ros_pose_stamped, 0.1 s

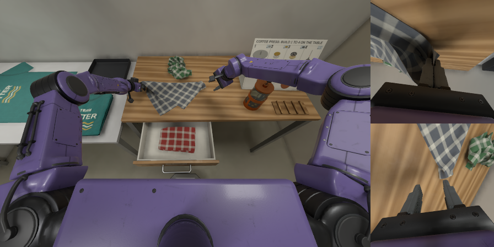R 656 -167 989, 38 27 -88, 72 51 47, 47. L 739 283 902, 70 -32 -64, 41 91 0, 6. Base. Head 0 62. Camera 115 0 1522, 47 0 -88, 0 -100 0
right_pose: {position: {x: 0.6556, y: -0.1669, z: 0.9887}, orientation: {x: 0.445, y: 0.863, z: 0.214, w: 0.111}}
right_gripper: {position: 0.0473}
left_pose: {position: {x: 0.7385, y: 0.2833, z: 0.9024}, orientation: {x: 0.193, y: 0.885, z: -0.088, w: 0.414}}
left_gripper: {position: 0.0062}
base: {forward: 0.0000, left: 0.0000, turn_left: 0.000}
head: {pan: 0.001, tilt: 1.083}

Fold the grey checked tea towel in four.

right_pose: {position: {x: 0.6556, y: -0.1668, z: 0.9887}, orientation: {x: 0.445, y: 0.863, z: 0.214, w: 0.111}}
left_pose: {position: {x: 0.7388, y: 0.2812, z: 0.9020}, orientation: {x: 0.193, y: 0.885, z: -0.088, w: 0.414}}
left_gripper: {position: 0.0000}
